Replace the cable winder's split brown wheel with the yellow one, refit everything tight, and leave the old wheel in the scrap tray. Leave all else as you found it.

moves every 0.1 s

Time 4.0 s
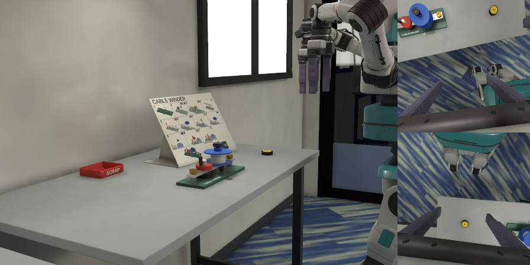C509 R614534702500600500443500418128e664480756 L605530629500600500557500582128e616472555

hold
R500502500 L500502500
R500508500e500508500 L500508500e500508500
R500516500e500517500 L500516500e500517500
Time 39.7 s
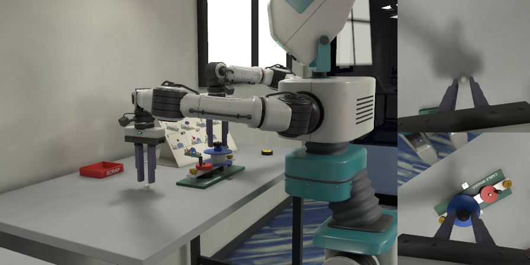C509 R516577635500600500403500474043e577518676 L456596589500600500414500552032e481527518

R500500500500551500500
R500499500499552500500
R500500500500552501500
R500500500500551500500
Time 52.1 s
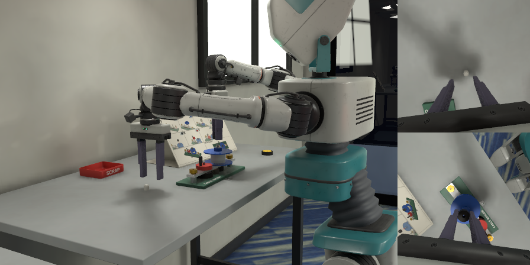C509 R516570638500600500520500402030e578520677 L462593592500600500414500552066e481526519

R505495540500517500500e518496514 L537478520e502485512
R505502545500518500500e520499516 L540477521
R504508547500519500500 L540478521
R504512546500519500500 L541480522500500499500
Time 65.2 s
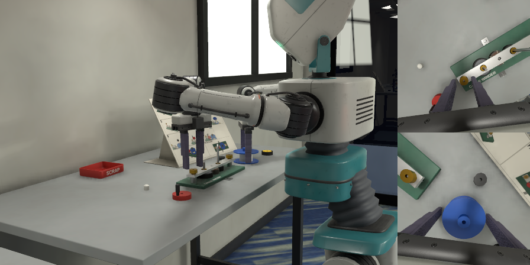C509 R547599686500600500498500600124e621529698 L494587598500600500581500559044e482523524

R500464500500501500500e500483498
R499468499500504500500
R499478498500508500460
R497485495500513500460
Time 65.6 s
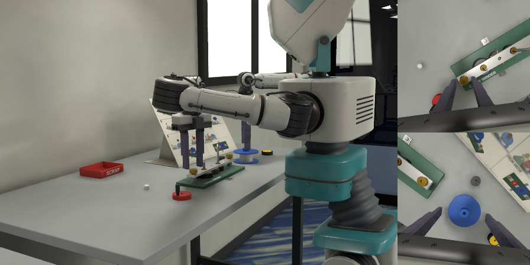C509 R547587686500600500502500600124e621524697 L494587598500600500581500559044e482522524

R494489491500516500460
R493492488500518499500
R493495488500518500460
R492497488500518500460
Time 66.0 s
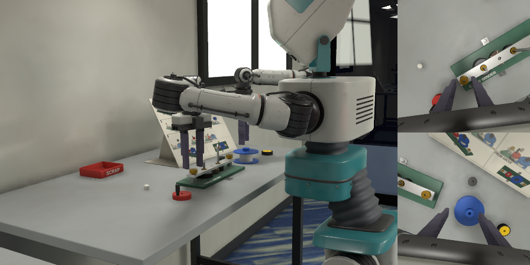C509 R544582681500600500530500595084e617521696 L494587598500600500581500559044e482522524

R492497487500518500460
R492497487500518500500
R492498487500518500500
R492499487500518500500
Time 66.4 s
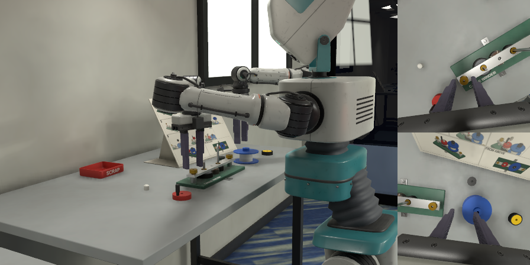C509 R540581675500600500556500583044e612520695 L494587598500600500581500559044e482522524

R492499487500518500500e491493496
R492500487500518501500
R493500487500518500500
R493501486499518500500
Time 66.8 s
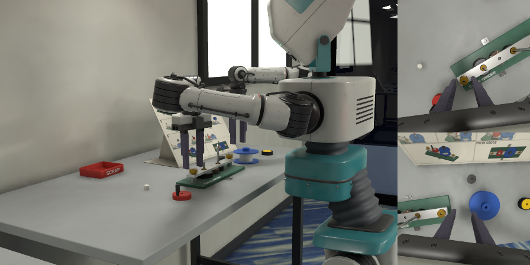C509 R537581670500600500574500567044e608517693 L494587598500600500581500559044e482522524

R492501487500518500500
R492501487500518500500
R492501487500518500500
R492502487500518500500
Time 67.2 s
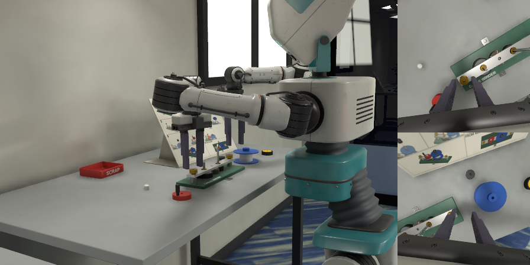C509 R534581664500600500590500544044e603516691 L494587598500600500581500559044e482522524

R492503487500519501500
R492504488500519501500
R493505488500518500500
R493506488500518500500
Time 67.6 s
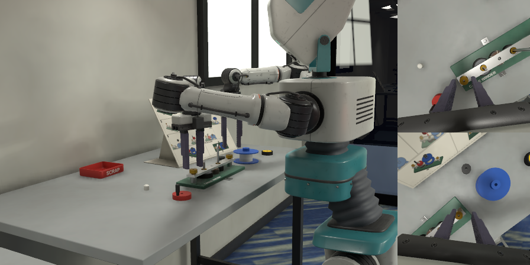C509 R530583658500600500599500513044e598515689 L494587598500600500581500559044e482522524

R493507489500518500500
R495509492499517500500e493498496
R497510494499515500500
R498506497500509500500
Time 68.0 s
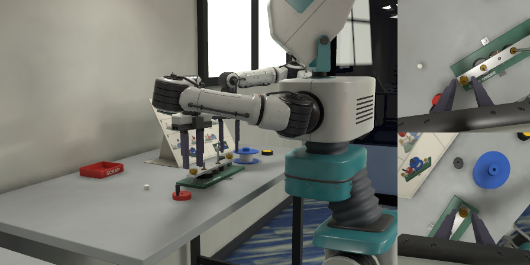C509 R528587654500600500599500487044e595515687 L494587598500600500581500559044e482522524

hold
R500500500
hold
R500501500 L500501500
R500505500 L501505500
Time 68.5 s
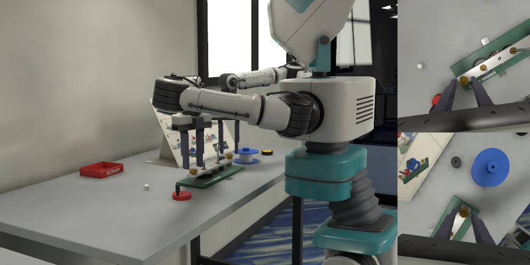C509 R527588654500600500599500485044e594515687 L494588598500600500581500559044e482522524

R501510500 L501510499
R501511500 L501511500
R500510500 L500509500
R500506500 L500505500
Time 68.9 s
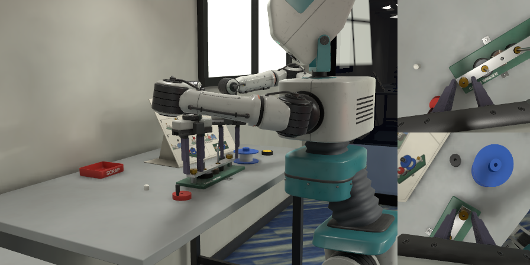C509 R528592654500600500599500485044e594517688 L494592598500600500581500559044e481524524

hold
hold
R500500500500500500460 L500500500500500500460
R500500500500500500460 L500500500500500500460
R500500500500500500460 L500500500500500500460
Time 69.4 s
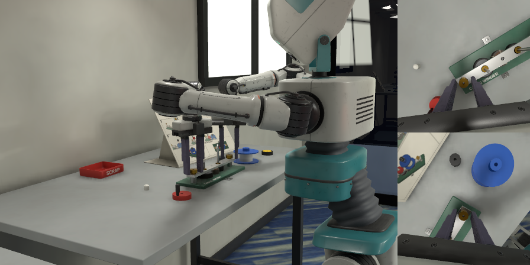C509 R528592654500600500599500485029e594517688 L494592598500600500581500559031e481525524

R500499500500500500471 L500500500500500500469
hold
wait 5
R500499500500478500500 L500500500500478500500e501495500
R500499500500456500500 L500500500500456500500
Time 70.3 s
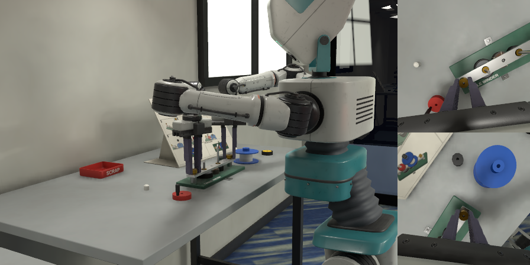C509 R528592654500600500600500498024e594518688 L494592598500600500572500569024e482524524

R500499500500449500500 L500500500500449500500
R500499500500449500500 L500500500500448500500
R500499500500449500500 L500500500500448500500e501494499
R500499500500449500500 L500500500500448500500
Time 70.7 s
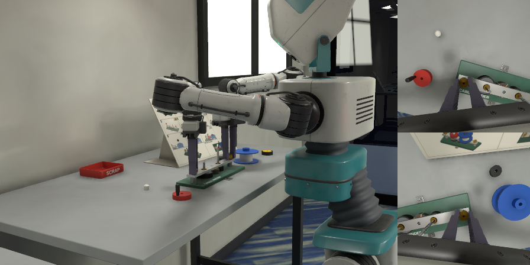C509 R527592654500600500572500569024e594521689 L494592598500600500502500600024e482522524

R500499500500448500500 L500500500500448500500
R500499500500448500500e500502501 L500500499500449500500e502494500
R500499500500449500500 L500500499500449500500
R500499500500449500500 L500500499500448500500
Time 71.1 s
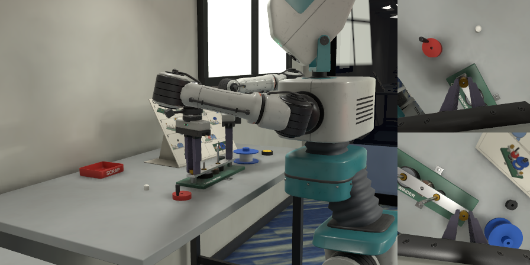C509 R527592654500600500502500600024e594523689 L494592598500600500431500572024e482519524

R500499500500448500500 L500500499500448500500
R500499500500448500500 L500500499500448500500e502493500
R500499500500449500500 L500500499500448500500
R500499500500449500500 L500500499500448500500
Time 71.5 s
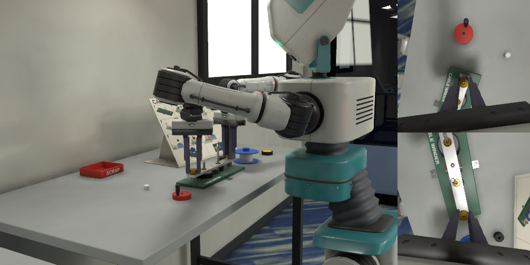C509 R527592654500600500431500572024e594525689 L494592598500600500400500501024e483517524

R500499500500448500500e499502500 L500500499500449500500
R500499500500448500500 L500500499500449500500
R500499500500449500500 L500500499500448500500e503491501
R500499500500449500500 L501500499500448500500
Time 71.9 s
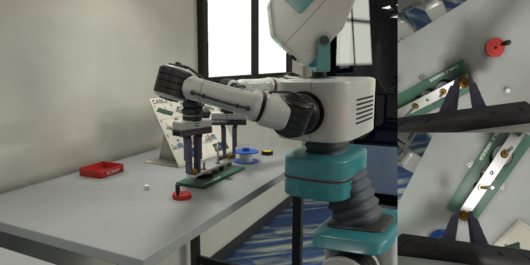C509 R528592654500600500401500511024e594527690 L494592598500600500422500437024e484514524

R500499500500448500500e500500500 L501500499500448500500
R500499500500448500500 L501500499500448500500
R500499500500448500500 L501500499500448500500
R500499500500449500500 L501500499500449500500
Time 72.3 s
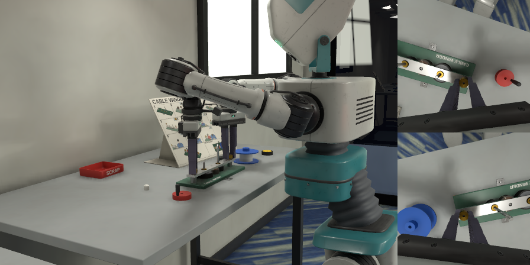C509 R528592654500600500428500430024e594528690 L494592598500600500501500400024e485511525

R500499500500449500500 L501500499500449500500e503491501
R500499500500448500500 L501500499500448500500
R500499500500448500500 L501500500500448500500
R500499500500452500500 L501500500500452500500
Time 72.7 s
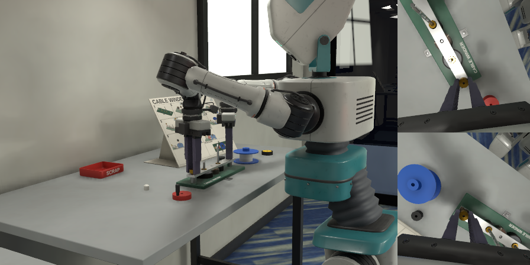C509 R528592654500600500489500401024e593529690 L494592598500600500564500423024e486508525

R500499500500470500500 L501500500500470500500
hold
hold
hold
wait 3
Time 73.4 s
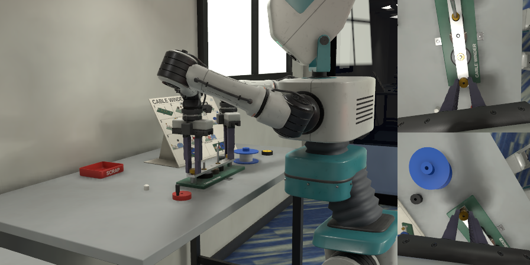C509 R528592654500600500525500403024e593530690 L494592598500600500587500451024e487507526

hold
R500498500500500500513 L501500500500500500513
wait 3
L500500500
hold
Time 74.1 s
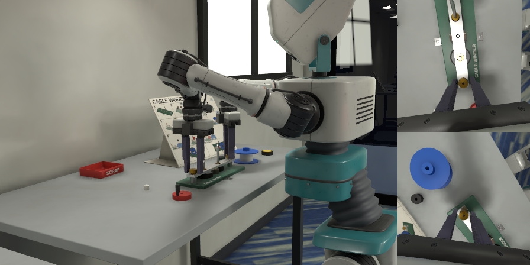C509 R528591654500600500525500403037e593530690 L494592598500600500587500451037e487507526

R500501500500512500500 L499500500500512500500e501498499
R500501500500532500500e501496500 L500500500500533500500
R501500500500546500500 L500500500500547500500
R500500500500551500500 L500500500500550500500
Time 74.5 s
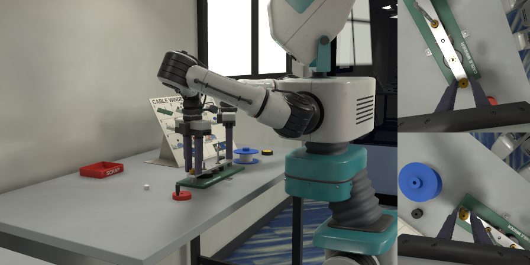C509 R528592654500600500483500401037e594529690 L494592598500600500559500419037e486508525

R500500500500552500500 L500500500500551500500
R500500500500551500500 L500500500500552500500
R500500500500551500500e501496500 L500500500500551500500
R500500500500551500500 L500500500500551500500
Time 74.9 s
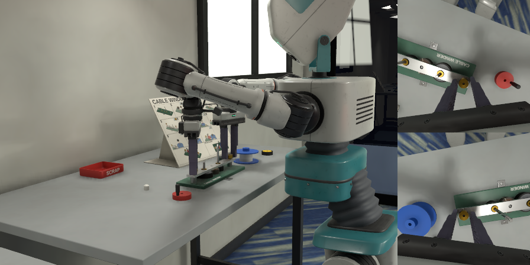C509 R528592654500600500418500442037e594528690 L494592598500600500485500401037e485512525

R500500500500551500500 L500500500500551500500e498506499
R500500500500552500500 L500500500500551500500
R500500500500552500500 L500500500500552500500
R500500500500551500500e501494500 L500500500500552500500e499505499
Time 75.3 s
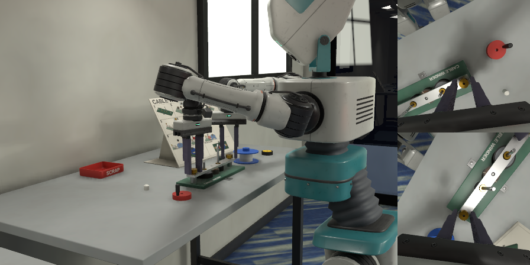C509 R528592654500600500401500517037e594526689 L494592598500600500419499441037e484515524

R500500500500551500500 L500500500500551500500
R500500500500551501500 L500500500500551500500
R500500500500551501500 L500500500500551500500
R500500500500552500500 L500500500500551500500e499504499
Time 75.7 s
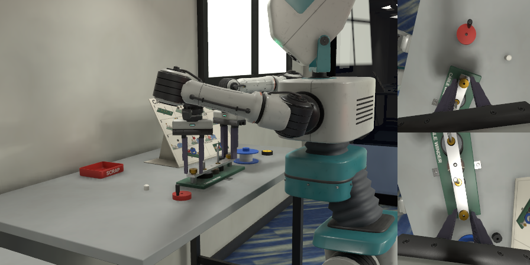C509 R528592654500600500442500581037e594524689 L494592598499600500401499515037e483518524

R500500500500552500500 L500500500500551500500
R500500500500551500500e501493499 L500500500500551500500
R500500500500551500500 L500500500500552500500
R500499500500551500500 L500500500500552500500
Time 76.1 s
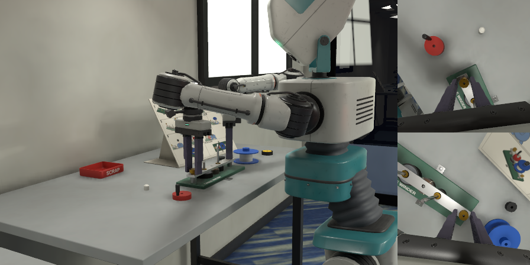C509 R528592654500600500517500599037e594522689 L494592598500600501441499581037e482520524

R500500500500551500500 L500500500499551500500e499503501
R500500500500552500500 L499500500499551500500
R500500500500552500500 L500500500500551500500
R500500500500551500500 L500500500500551500500e499504499
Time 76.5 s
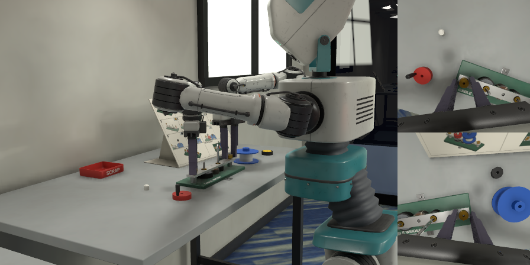C509 R528592654500600500582500558037e594520688 L494592598500600500515500599037e482523524

R500500500500539500500 L500500500500540500500
R500500500500519500500 L500500500500519500500
hold
L500500500
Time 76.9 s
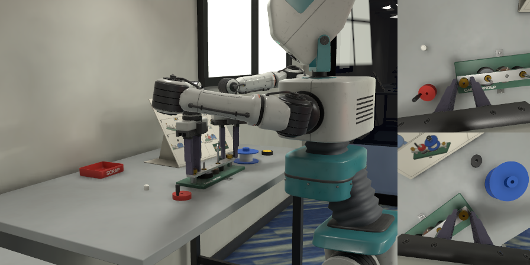C509 R528592654500600500597500524037e594519688 L494592598500600500549500587037e482523524

R500500500500499500463 L500500500500500500463
hold
hold
hold
